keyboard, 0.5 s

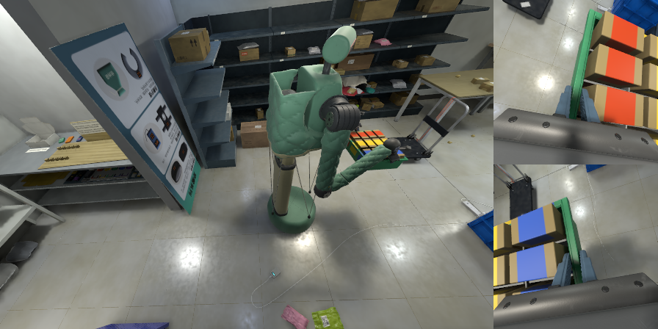R 944 976 878, 48 86 16, 6 15 -99, 17. L 861 976 1231, 49 87 -8, 9 -14 -99, 17. Base. Camera 1937, -7 72 69, 100 9 0

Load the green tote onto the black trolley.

R> x17 L> x17 B 85 25 -1.4
